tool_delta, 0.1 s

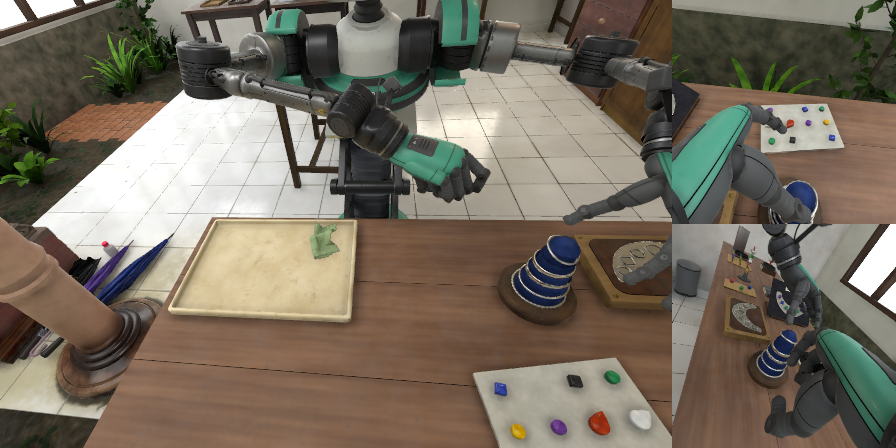R 169 349 409, 38 92 1, 80 -33 -51, 25, tips 17 19 106, 16 75 108, 7 43 74, -10 40 66, -22 39 60. L 334 347 271, -62 78 -13, -26 -5 96, 96, tips 12 13 122, 21 -92 126, 4 -131 118, -15 -133 108, -36 -120 90. Base. Camera 515, -6 70 71, 100 9 0

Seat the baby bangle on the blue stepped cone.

R500500500t500500500i500500500m500500500r500500500l500500500 L502497515505501492499t500501500i500500500r500500500l500500500 B500500500
